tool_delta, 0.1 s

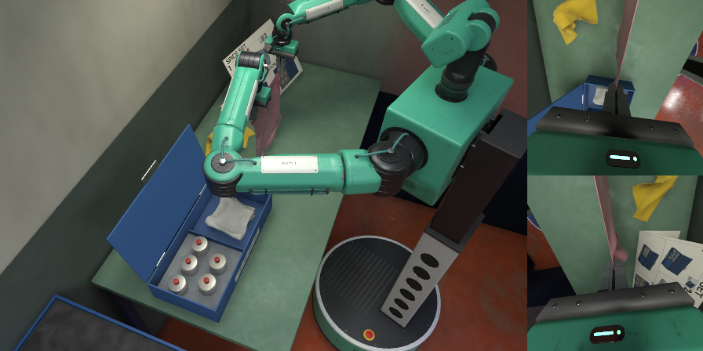R 58 963 1260, 0 100 0, -93 0 37, 2. L -42 965 1015, 0 100 0, 93 0 -37, 2. Base. Camera 2135, -1 78 62, 100 1 0

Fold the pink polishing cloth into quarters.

R500521488500500500498 L499479488500500500498 B500500500
